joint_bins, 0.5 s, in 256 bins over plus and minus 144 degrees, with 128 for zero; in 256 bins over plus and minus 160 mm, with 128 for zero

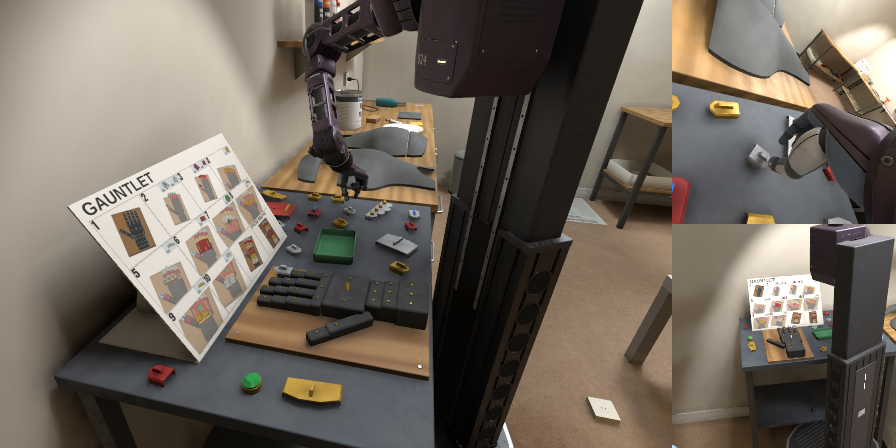R joints 61 65 -134 114 66 -65 -140, 130 -335 61, 0 0 -100, -93 -37 0, 11, tips 12 22 104, 13 56 105, 6 36 63, -8 33 56, -18 33 50. Torso joints 832. Base. Camera 465 569 478, -27 -84 -47, -95 30 2

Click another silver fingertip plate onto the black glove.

126 128 130 127 128 128 127 36 128 128 128 128 128 128 128 128 128 128 128 128 128 128 128 127 128 128 128
